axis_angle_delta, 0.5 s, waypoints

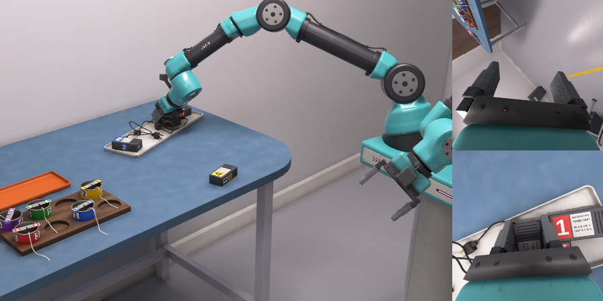R 597 -782 34, 17 -67 -72, -97 -24 -1, 45. L 606 270 182, 62 -35 -70, -28 73 -62, 94. Camera 1596 1137 875, -50 -76 -41, -83 55 0

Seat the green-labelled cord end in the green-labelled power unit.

right position: 0.4 0.3 -0.5; rotation: -0.99 -0.13 0.01 2.4; gripper: 3.5
left position: 0.1 -0.1 0.0
